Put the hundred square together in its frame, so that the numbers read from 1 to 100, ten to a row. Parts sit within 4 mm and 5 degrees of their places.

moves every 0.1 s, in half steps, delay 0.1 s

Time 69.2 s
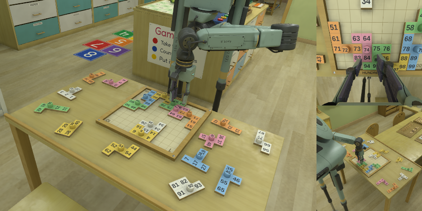C535 R536642466500600500415500552040e627576483

R593502449500504500500
R593500447
R590500450
R590500450499502498500
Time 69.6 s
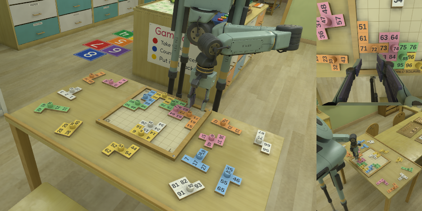C535 R555642455499600500416499554040e637580497

R585500453
R578502457501502498500
R558506467500502500500
R538510478
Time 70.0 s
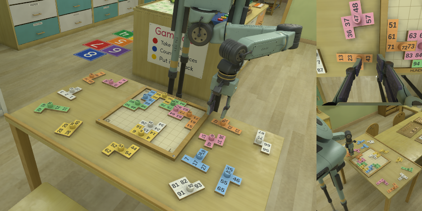C535 R570642446500600500416500555040e640582503

R520512489
R507512496
hold
hold
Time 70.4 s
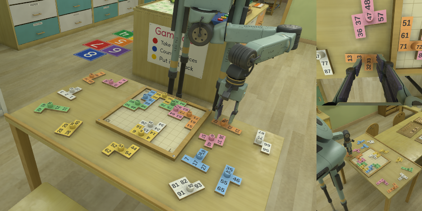C535 R576645443500600500417500555040e641583505

hold
R500500500
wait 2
R500518500500502500473
R500530500500504500500
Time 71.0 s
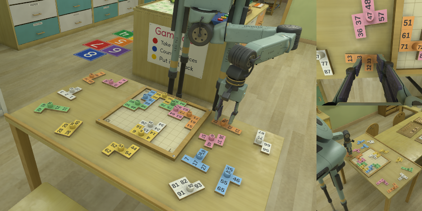C535 R576645443500600500417500555040e641583505

R500526500
hold
hold
hold
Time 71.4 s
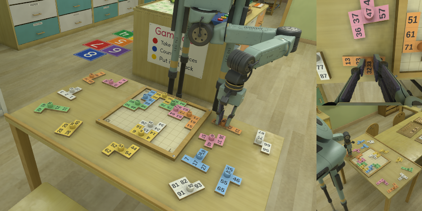C535 R576649443500600500418500557019e641585505

hold
R500498500500500500492
R500484500
R498468499500502500500
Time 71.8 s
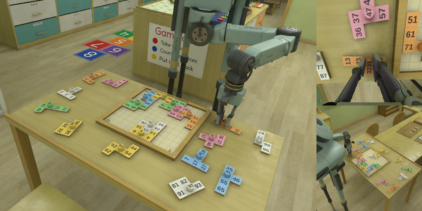C535 R576649443500600500418500557019e641585505

R490456499500508500500
R478454496500516500500
R457466489500534500500
R438480483500550500500
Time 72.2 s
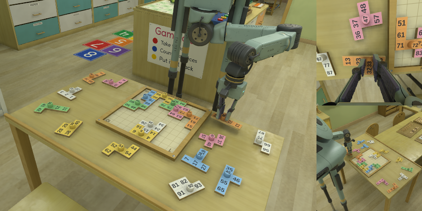C535 R574641443500600500421500561019e640581504

R423494479500562500500e464508426
R416498479500566500500
R413502478500570500500
R413502478500570500500
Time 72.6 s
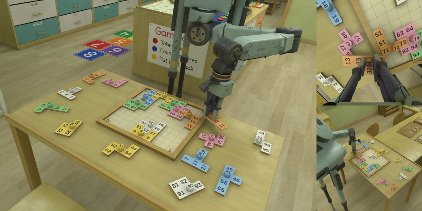C535 R559638439500600500452500588019e633582490

R412500480499570502500
R414500480499568502500
R416500479499568502500
R416500479500568500500
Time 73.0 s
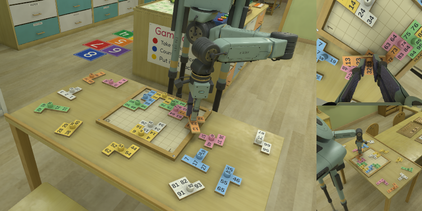C535 R541639435500600500500500600019e622583475

R422500481498562499500
R436504485498552501500
R455508489499536502500
R471512493499524502500
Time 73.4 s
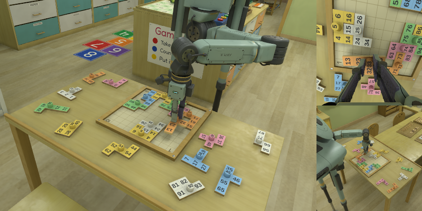C535 R524639431500600500546500589019e607584463

R489508497
hold
R500500500500500500500
hold
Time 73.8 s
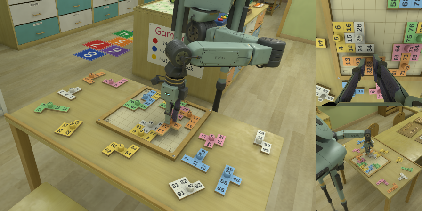C535 R522641430500600500552500586019e606585463

hold
hold
hold
R500514500
R498528499
